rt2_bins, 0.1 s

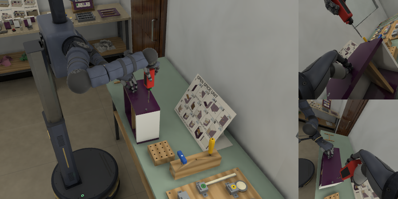R 340 -406 1327, -6 16 -99, 65 75 8, 27, tips -14 27 118, 21 63 124, 8 74 126, -13 76 122, -28 66 110. L 346 -235 1120, 35 -36 -86, -59 63 -51, 0, tips 14 -48 121, 24 -48 125, 6 -54 127, -10 -41 63, -21 -40 57. Base. Camera -183 -1413 2086, 37 69 -63, 88 -47 1

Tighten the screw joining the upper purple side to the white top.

0 123 128 123 128 128 124 224 128 128 128 128 128 128 128 128 128 128 128 128 128 128 128 128 128 128 128 128 128 255 128 128 128 128 128 128 128 128 128 128 128 128 128 128 128 128 128 128
